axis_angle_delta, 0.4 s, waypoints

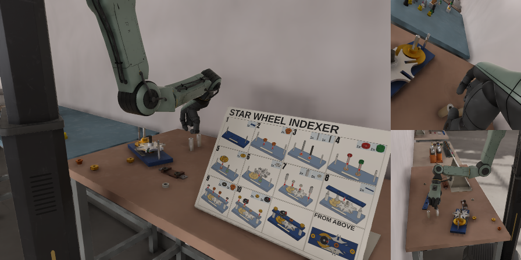R 466 280 80, -1 0 -100, 2 100 0, 20, tips 22 29 129, 23 84 131, 8 52 90, -13 48 80. Base. Camera -132 -821 442, 48 84 -27, 87 -50 -1

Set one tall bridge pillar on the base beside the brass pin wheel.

position: 1.3 -0.1 -1.5; rotation: 0.00 -0.13 -0.99 3.9; gripper: 2.0; thumb: 0.0 0.0 0.0; index: 0.0 0.0 0.0; middle: 0.0 0.0 0.0; ring: 0.0 0.0 0.0
base: 0.0 0.0 0.0
